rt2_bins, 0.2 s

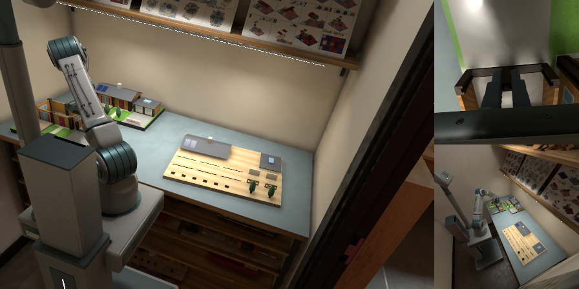R 441 401 53, 1 0 -100, -1 100 0, 12. Base. Camera -570 -437 854, 82 17 -55, 29 -94 15

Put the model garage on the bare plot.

0 128 128 128 128 128 128 255 128 128 128
